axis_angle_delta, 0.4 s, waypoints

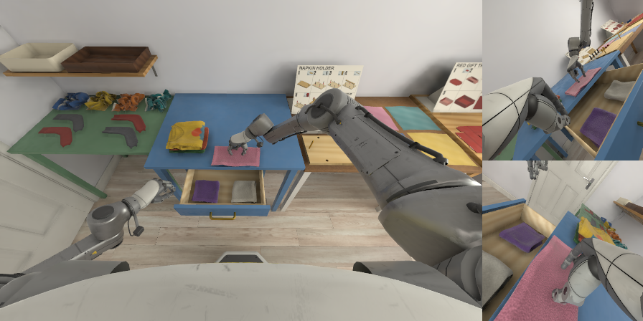R 672 24 810, 0 3 -100, 5 100 3, 29, tips 14 20 134, 16 82 136, 7 48 80, -11 43 71. L 416 295 872, 39 -22 -89, -77 45 -45, 0, tips 17 -44 134, 18 -59 135, 7 -47 75, -11 -43 67. Base. Head 0 54. Camera 128 2 1500, 58 0 -81, 0 -100 0

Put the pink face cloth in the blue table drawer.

right position: 0.0 0.1 -0.7; rotation: -0.41 0.82 0.40 0.2; gripper: 2.9; thumb: 0.0 0.0 0.0; index: 0.0 0.0 0.0; middle: 0.0 0.0 0.0; ring: 0.0 0.0 0.0
left position: 0.0 0.0 0.0; thumb: -0.1 0.3 0.1; index: -0.1 -0.1 0.1; middle: 0.0 0.0 0.4; ring: 0.0 0.0 0.5
base: 0.0 0.0 0.0
